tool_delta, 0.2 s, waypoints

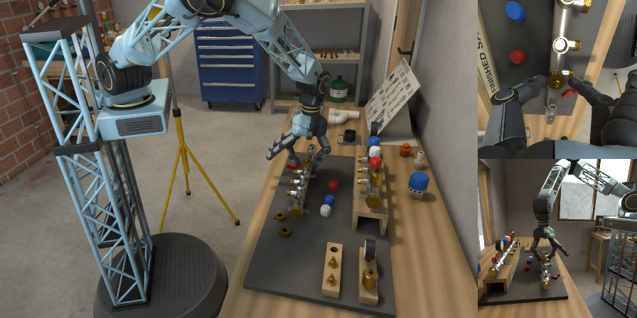R 192 620 1028, -5 100 1, -97 -5 22, 42, tips 0 -34 176, 30 124 157, 0 31 178, -30 124 157. Base. Camera 733, -3 51 86, 100 7 0

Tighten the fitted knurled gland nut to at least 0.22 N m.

R501499501500502460499t500499500i500500500m500500500r500500500 B500500500
